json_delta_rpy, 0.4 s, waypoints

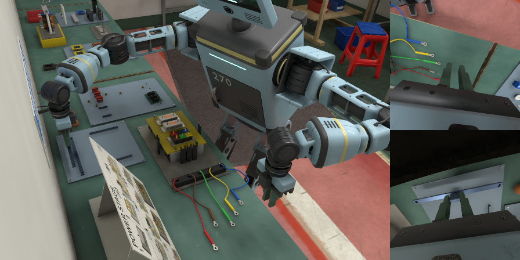R 653 -330 78, 0 0 -100, -35 -94 0, 23. L 404 390 142, 1 0 -100, 32 95 0, 17. Base. Camera 1060 684 911, -59 -54 -61, -69 72 3

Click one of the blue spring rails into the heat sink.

{"right": {"position": {"x": -120.8, "y": 71.0, "z": 42.2}, "rotation": {"roll": 0.2, "pitch": 0.2, "yaw": -0.1}, "grip": 0.00}, "left": {"position": {"x": -0.4, "y": 0.1, "z": 0.2}}, "base": {"forward": -0.2, "left": 0.0, "turn_left": 0.0}}
